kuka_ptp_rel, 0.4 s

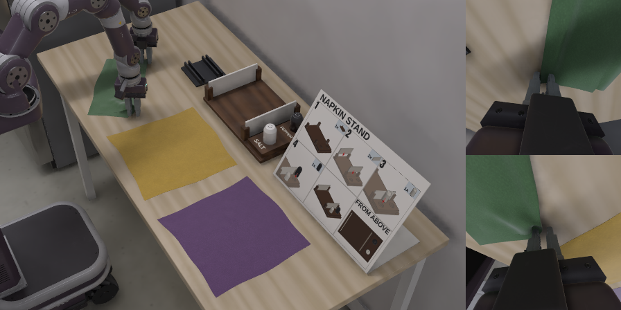R joints -16 50 33 84 -4 16 -35, 422 -92 17, -4 -3 -100, 82 -57 -1, 16. L joints -6 75 12 51 -3 41 -117, 580 140 16, 1 3 -100, -81 58 1, 17. Torso joints 784. Base. Camera -115 -1573 1404, 37 59 -72, 85 -53 0

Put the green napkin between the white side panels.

R: PTP_REL {A1 0.36, A2 -1.25, A3 -0.31, A4 0.67, A5 0.27, A6 0.88, A7 -0.64}
R: GRIP(23.9)
L: PTP_REL {A1 -0.25, A2 -0.74, A3 -0.36, A4 0.04, A5 0.04, A6 1.07, A7 0.19}
L: GRIP(23.3)
